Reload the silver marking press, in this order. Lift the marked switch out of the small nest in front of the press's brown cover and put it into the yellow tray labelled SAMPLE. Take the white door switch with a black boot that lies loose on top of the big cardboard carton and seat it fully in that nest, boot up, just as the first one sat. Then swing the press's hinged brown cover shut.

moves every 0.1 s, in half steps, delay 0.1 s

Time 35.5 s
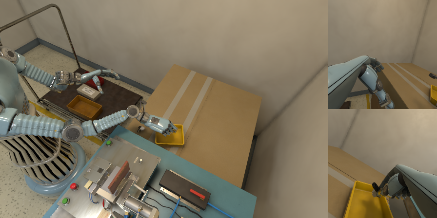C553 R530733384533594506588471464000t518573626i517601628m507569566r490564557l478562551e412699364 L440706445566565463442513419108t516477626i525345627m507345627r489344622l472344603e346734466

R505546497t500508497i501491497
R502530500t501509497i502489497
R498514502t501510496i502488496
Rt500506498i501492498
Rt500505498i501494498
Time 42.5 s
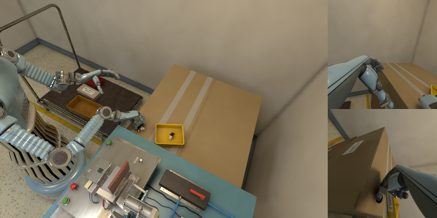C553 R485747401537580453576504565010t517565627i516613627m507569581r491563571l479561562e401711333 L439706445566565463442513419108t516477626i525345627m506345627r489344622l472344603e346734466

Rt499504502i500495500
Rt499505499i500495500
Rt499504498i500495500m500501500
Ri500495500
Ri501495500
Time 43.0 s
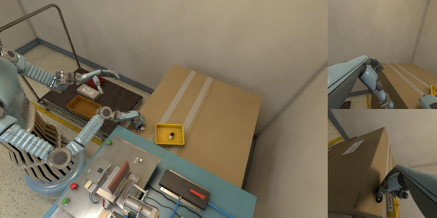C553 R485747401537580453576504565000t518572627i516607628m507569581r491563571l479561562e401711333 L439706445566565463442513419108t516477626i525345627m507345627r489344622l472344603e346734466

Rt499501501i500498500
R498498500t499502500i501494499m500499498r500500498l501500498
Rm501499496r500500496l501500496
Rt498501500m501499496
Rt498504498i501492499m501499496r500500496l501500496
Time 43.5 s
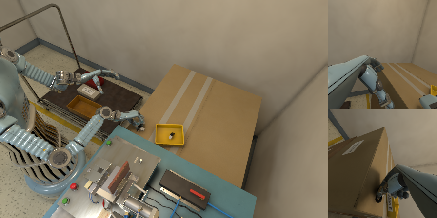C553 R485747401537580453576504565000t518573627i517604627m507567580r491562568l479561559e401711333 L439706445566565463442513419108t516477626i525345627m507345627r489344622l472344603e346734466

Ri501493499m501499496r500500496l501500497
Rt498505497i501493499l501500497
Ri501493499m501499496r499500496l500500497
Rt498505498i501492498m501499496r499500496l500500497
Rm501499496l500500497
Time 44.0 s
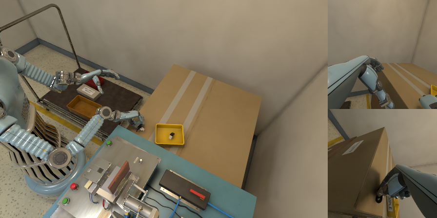C553 R485747401537580453576504565000t519575626i517602628m507566579r491562562l479561554e401711333 L439706445566565463442513419108t516477626i525345627m507345627r489344622l472344603e346734466

Rm501499496r500501497l500501497
hold
R500498500
R500488500r499502498l501500499
R500476500
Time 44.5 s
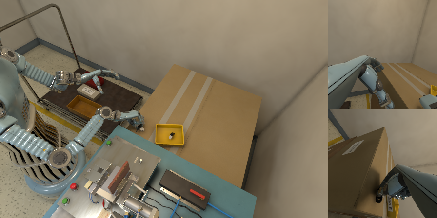C553 R485746401537580453576503565000t519575626i517602627m507566579r491563559l478562552e401711333 L440706445566565463442513419108t516477626i525345627m507345627r489344622l472344603e346734466

R500470500
R500472500
R500482500
hold
hold
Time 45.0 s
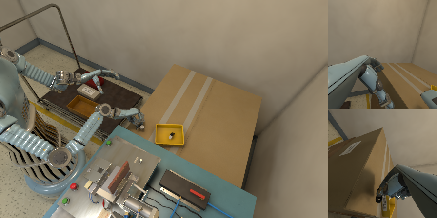C553 R485741401537580453576504565000t519575626i517602627m507566579r490564558l479562551e403708332 L439706445566565463442513419108t516477626i525345627m506345627r489344622l472344603e346734466

hold
R498496500 L500496500
R498486500e495492503 L500486498e498486500
R500472500e489484508 L498472498e496472501
R498458500e487474509 L496460499e494460501
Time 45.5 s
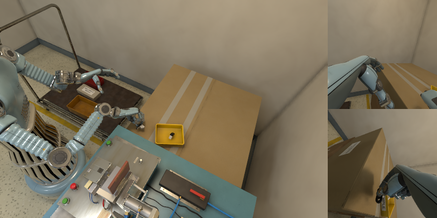C553 R485737401537580453576503565000t519575626i517602627m507566579r490564558l479562551e402707333 L440702444566565463442513419108t516477626i525345627m507345627r489344622l472344603e346731466

R498454498t497505498i501492498r500501499l500500499e487468509 L498454500e498454498
R500446500e489464508 L500448500e500452498
R500450500m501499496e491462508 L500448500e500452498
R500456500e491462506 L500454500e496454501
R498460500e491464506 L500460500e492456502
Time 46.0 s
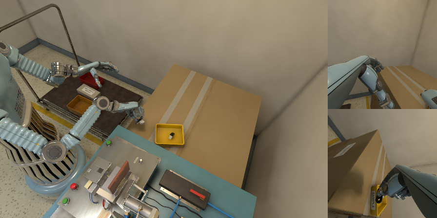C553 R485724401537580453576503565000t518575626i517602627m507566579r490564557l478562551e399696336 L439689444566565463442513420108t516477626i525345627m507345627r489344622l472344603e346718466

R498460500e491464506 L498462500e492458502
R500460500e491464506 L498460500e492458502
R500460500e491462506 L500458500e494456499
R500458500e493460505 L500456500e496456499
R498458500e493462505 L500458500e496456501
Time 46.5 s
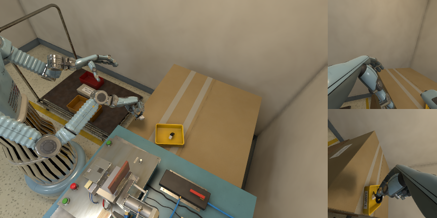C553 R485713401537580453576504565000t518575626i517602627m507566579r490564557l478562551e397686337 L439677444566565463442513419108t516477626i525345627m507345627r489344622l472344603e345706466

R498460500e491464506 L500462500e494458501
R500462500e491466508 L500462500e492458502
R500468500e489466508 L498466500e490460502
R498478500e489472508 L498476500e488466502
R498488500e491488508 L500488500e492482502
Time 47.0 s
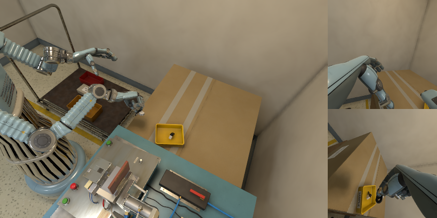C553 R485704401537580453576504565000t518575626i517602627m507566579r490564557l478562551e394677339 L439668444566565463442513419108t516477626i525345627m507345627r489344622l472344603e343694466

R500496500e495500505
hold
R500498500 L500498500
hold
hold
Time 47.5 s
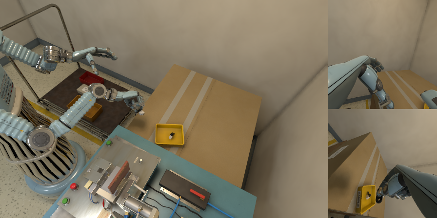C553 R485704401537580453576504565000t518575626i517602627m507566579r490564557l478562551e394677340 L440668444566565463442513419108t516477626i525345627m507345627r489344622l472344603e342694466

R496496493504502501500
R495492485509506502500
R491490475515510503500
R489486465522514506500
R485484456524516507500
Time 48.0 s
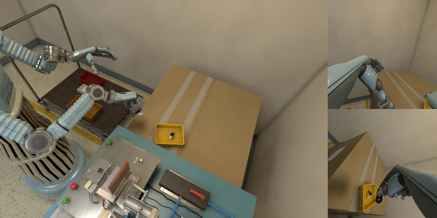C553 R483702396531586460580499560000t518575626i517602627m507566579r490564557l478562551e391679336 L440668445566565463442513419108t516477626i525345627m507345627r489344622l472344603e342694466

R484482452528518507500
R482482451530518508500t497506498i502491498
R482482451528518509500t497507498i502490498
R482484451528520509500t497508497i502489497
R482484451528520509500t497509496i501488496
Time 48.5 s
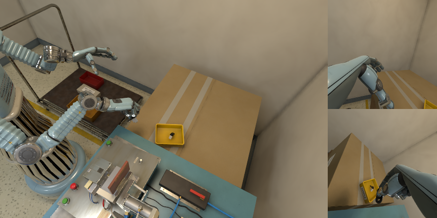C553 R478698384519596481589491544000t518575626i517602628m507566579r490564557l478562551e384683327 L440668444566565463442513420108t516477626i525345627m507345627r489344622l472344603e342694466

R482484449528520509500i502488496m501499496
R484484448528520507500
R484484450530518506500i502487496
R482486451530518508500
R480486451528520509500t497506498i501491497m501499496
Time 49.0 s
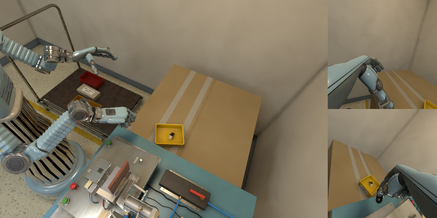C553 R472694371511599507596488524000t518575626i517602628m506566578r490564557l478562551e375686320 L440668445566565463442513420108t516477626i525345627m506345627r489344622l472344603e342694466

R480486451528520509500t498507498i502490497
R482486451528518509500t498508497i502489496
R482486449528518509500t498509496i502487496
R482486449528520507500
R480486451528520507500t498506498i502491497m501499496
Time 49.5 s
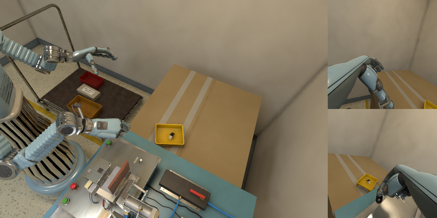C553 R467690358507594532600492503000t518575626i517602628m506566578r490564557l478562551e367689316 L440668444566565463442513420108t516477626i525345627m507345627r489344622l472344603e342694466

R480486451530518508500t498507498i502490497
R480488451530518508500t497504499i501493498
R480490451528518509500i501494498m501499496
R480488451528518509500
R480488451528520509500
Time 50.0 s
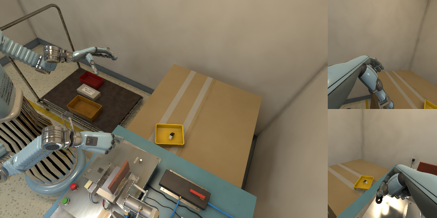C553 R461685344508581559598503482000t518574627i517602628m506566578r490564557l478562551e360692314 L440668444566565463442513420108t516477626i525345627m507345627r489344622l472344603e342694466

R480488451528520509500m501499496
R478488451530518508500
R478488451530518506500
R478490451528518507500
R480490453528518509500
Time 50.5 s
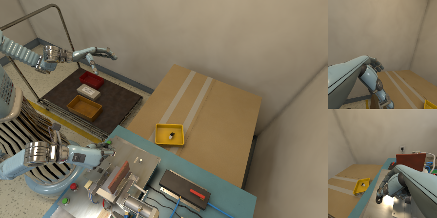C553 R456682333515564575594515469000t517574627i517602628m506566577r490564557l478562551e354694314 L440668444566565463442513420108t516477626i525345627m506345627r489344622l472344603e342694466

R480490453528520509500
R480490451528518509500
R486496448524516507500
R494502448519512504500
R502506461511506502500
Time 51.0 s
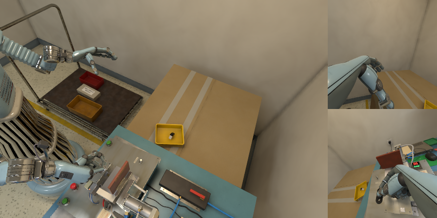C553 R453680318524545586586531460000t517574627i517602628m506566577r490564557l478562551e351694313 L440668444566565463442513420108t516477626i525345627m507345627r489344622l472344603e342694466

R507508474
R505506487500502500500t498506498i501493498
Rt498505498i500494498
hold
Ri501494498m501499496
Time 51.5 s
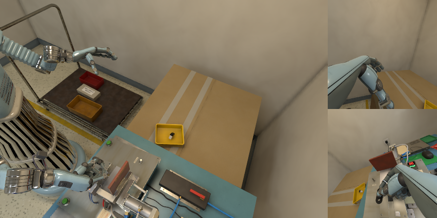C553 R454681316525544586586531460000t518574626i517602628m506566577r490564557l478562551e352694312 L440668444566565463442513419108t516477626i525345627m507345627r489344622l472344603e342694466

R500500500498500500500
R498500500496500499500
R494500501493502493500
R490504500485504487500
R485506499478504482500
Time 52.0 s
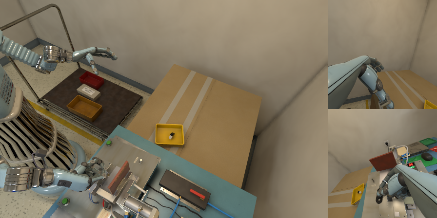C553 R453682315528549583587524456000t518575626i517602628m506566577r490564557l478562551e349696313 L440668444566565463442513419108t516477626i525345627m507345627r489344622l472344603e342694466

R482506500475504478500
R482506500473506477500
R482508500475506478500
R484510501478504482500
R492512500485502487500
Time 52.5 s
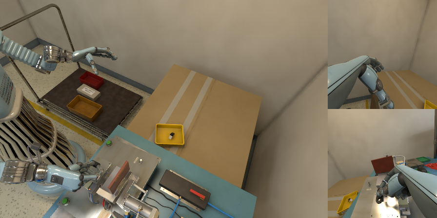C553 R449684314542560568587496450000t518575626i517602628m506567577r490564557l478562551e336701320 L440668444566565463442513419108t516477626i525345627m507345627r489344622l472344603e342694466

R498516498493502493500
hold
R500504500
hold
hold
